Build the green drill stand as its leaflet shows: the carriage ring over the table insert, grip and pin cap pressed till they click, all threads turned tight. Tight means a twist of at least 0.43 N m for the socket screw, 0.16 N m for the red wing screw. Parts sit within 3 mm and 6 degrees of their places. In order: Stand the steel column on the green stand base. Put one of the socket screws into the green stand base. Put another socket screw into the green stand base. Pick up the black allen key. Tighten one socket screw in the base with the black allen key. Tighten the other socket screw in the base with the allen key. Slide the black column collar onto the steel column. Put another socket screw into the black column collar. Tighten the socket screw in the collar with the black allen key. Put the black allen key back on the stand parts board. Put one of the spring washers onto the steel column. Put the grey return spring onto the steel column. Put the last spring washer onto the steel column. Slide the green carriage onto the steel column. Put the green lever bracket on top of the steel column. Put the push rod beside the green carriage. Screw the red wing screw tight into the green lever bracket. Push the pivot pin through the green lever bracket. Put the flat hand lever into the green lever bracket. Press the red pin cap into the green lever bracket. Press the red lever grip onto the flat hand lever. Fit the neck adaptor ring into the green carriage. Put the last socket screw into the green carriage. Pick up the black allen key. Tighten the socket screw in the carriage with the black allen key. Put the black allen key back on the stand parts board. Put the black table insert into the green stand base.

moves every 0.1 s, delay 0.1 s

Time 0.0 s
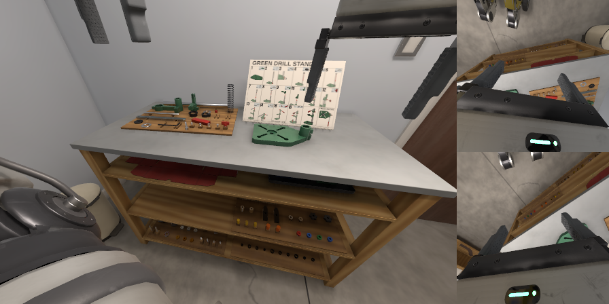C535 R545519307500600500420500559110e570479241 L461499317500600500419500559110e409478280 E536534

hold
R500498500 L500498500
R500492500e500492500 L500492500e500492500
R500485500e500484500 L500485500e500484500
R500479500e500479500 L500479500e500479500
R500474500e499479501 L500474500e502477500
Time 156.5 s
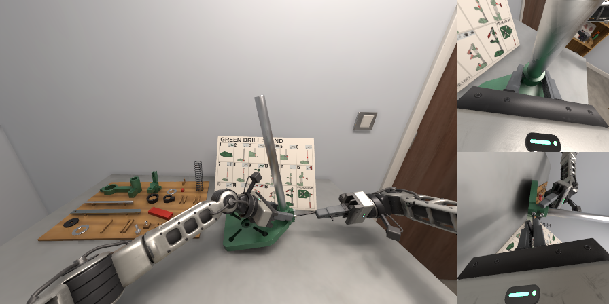C521 R568588344404527506473413459004e617545274 L546589348589539522528491404038e441576291 E495521

R500500501539489497500
R501501501540489497500
R500501501540488497500
R500500501539489497500
R500500502539489498500
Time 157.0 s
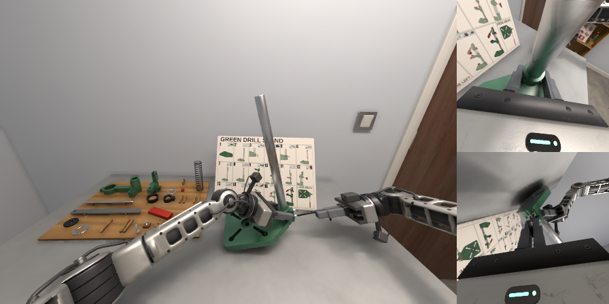C521 R568589345404528506486473405004e617548274 L546589348589539522528491404038e441576291 E495521

R501500502540489497500e499502501
R500499502540488497500
R499499501540488497500
R499499501539489498500
R500498501539489498500
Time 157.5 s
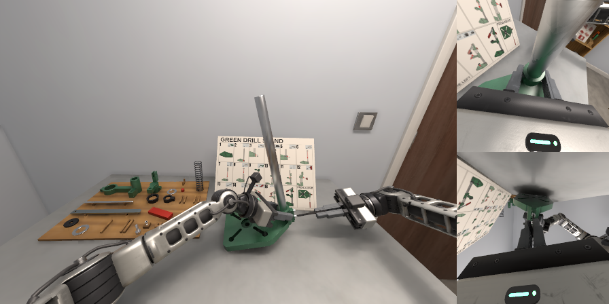C521 R568589346404528506505538408004e616550275 L546589348589539522528491404038e441577291 E495521

R500498501540489497500
R499498501540489497500
R499498501540489498500
R499498501539488498500e498501501
R499498500539489497500
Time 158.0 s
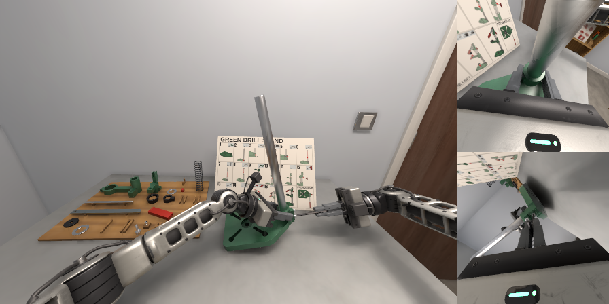C521 R568589347404527506524591467004e615552274 L546589348589539522528491404038e441577291 E495521

R499497500540489497500
R500497499540489497500
R500497499540488498500
R500497499540488498500
R499498499539489498500
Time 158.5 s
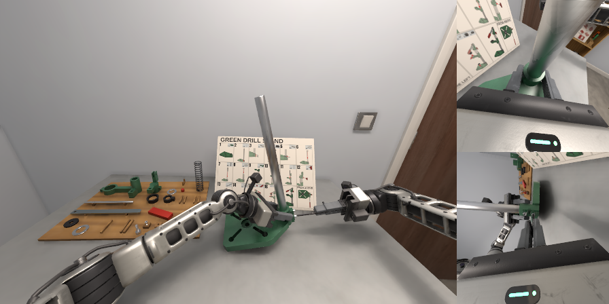C521 R568587347404528506528589536004e616554274 L546589348589539522528491404038e441577291 E495521

R499498498539489497500
R499498497540489497500e502501498
R499498498540489498500
R499499498539489498500
R499499497539488497500
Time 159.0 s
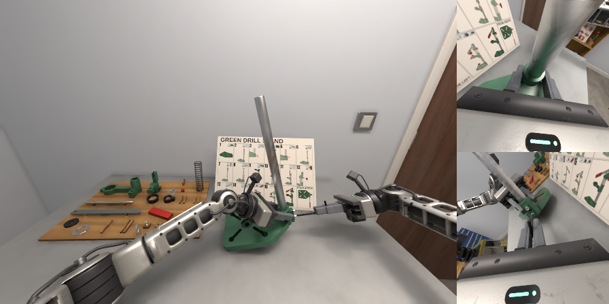C521 R567587346404527507517539590004e616555272 L546589348589539522528491404038e441577291 E495521

R500499497540488497500
R500499497540489497500
R500500497539489498500e501502499
R500500498539488498500
R500500498540488497500
